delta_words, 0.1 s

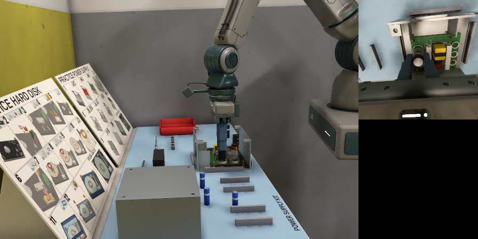R 104 295 911, 0 100 0, -3 0 100, 20. Base. Camera 369, -1 24 97, 100 3 0

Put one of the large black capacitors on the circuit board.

R down 5 tipaway 0 close 20 B500500500
